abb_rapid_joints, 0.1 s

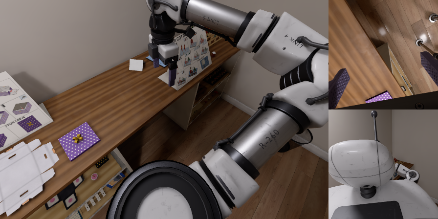R joints 61 113 -73 111 -63 97 117, 659 2 343, 0 0 -100, -88 -47 1, 110. Torso joints 682. Base. Head 0 53. Camera 245 0 665, 61 0 -80, 0 -100 0
MoveAbsJ [60.8,112.7,-73.2,110.9,-62.7,96.7,117.2], vmax, fine, tool0;
g_MoveTo 110.0;
Set_torso [681.5];
Set_base [0.0,0.0,0.0];
Set_head [-0.1,52.7];

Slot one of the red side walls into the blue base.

MoveAbsJ [60.8,112.6,-73.3,110.8,-62.7,96.7,117.1], vmax, fine, tool0;
Set_base [23.4,-33.6,1.5];
